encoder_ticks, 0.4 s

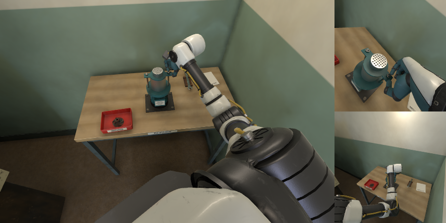R joints 23 36 95 35 -79 12, 536 -422 216, 1 10 -99, 99 -13 0, 7, tips 18 31 106, 18 63 108, 6 43 74, -10 40 66, -21 39 60. Torso joints 418. Base. Head -36 54. Camera 52 -51 732, 48 -35 -81, -59 -81 0
2311,2452,3127,2446,1147,2187,7,18,31,106,18,63,108,6,43,74,-10,40,66,-21,39,60,418,0,0,2048,1637,2657

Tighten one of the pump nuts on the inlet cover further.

2332,2466,3096,2530,1151,2070,7,17,31,106,17,62,108,6,44,74,-10,40,65,-21,38,59,418,0,0,2048,1637,2657
